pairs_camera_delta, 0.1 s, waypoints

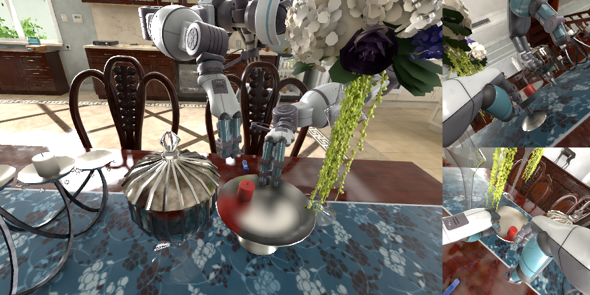R 12 -16 565, 1 82 57, 21 56 -80, 74, tips 21 11 153, 30 105 155, 6 106 154. L 123 82 555, -23 95 -23, 17 27 95, 0, tips 23 -48 153, 34 -65 155, 6 -66 153. Camera 441, 4 -87 -49

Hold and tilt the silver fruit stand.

R: position x=-1 y=-1 z=+0 rotation rx=-0.2 ry=+0.4 rz=+0.1 grip=-1 thumb thumb_x=+0 thumb_y=+0 thumb_z=+0 index index_x=+0 index_y=+0 index_z=+0 middle middle_x=+0 middle_y=-1 middle_z=+0 | L: position x=+0 y=-1 z=+0 rotation rx=+0.7 ry=+0.2 rz=+0.1 thumb thumb_x=+2 thumb_y=-27 thumb_z=-12 index index_x=-6 index_y=+21 index_z=-9 middle middle_x=+0 middle_y=+6 middle_z=-3
